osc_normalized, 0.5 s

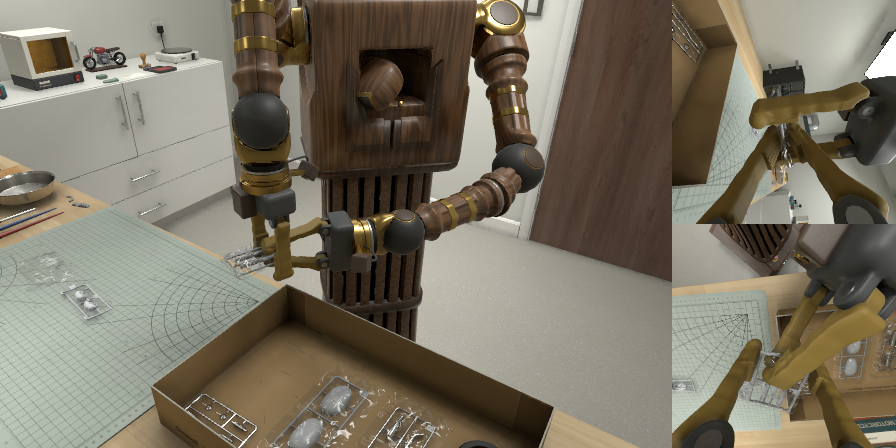R 449 -265 145, -1 0 -100, 91 41 -1, 55. L 446 -266 153, 11 -99 0, 12 2 99, 5. Camera 1052 -271 538, -86 15 -49, 17 99 0

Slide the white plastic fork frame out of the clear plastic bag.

[0.008, -0.009, 0.001, 0.000, 0.000, 0.000, 0.04, 0.000, 0.000, 0.000, 0.000, 0.000, 0.000, 0.94]
